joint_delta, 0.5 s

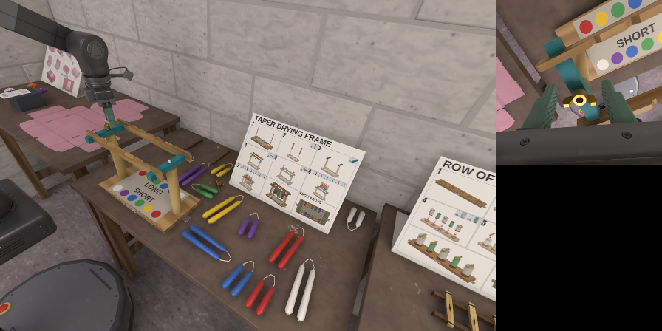R joints -2 21 100 0 59 24, 451 -52 256, 0 0 -100, -37 -93 0, 52. Torso joints 448. Base. Camera 82 -803 649, 69 39 -61, 54 -84 8

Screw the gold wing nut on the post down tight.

R562484519496497440500 B500500500
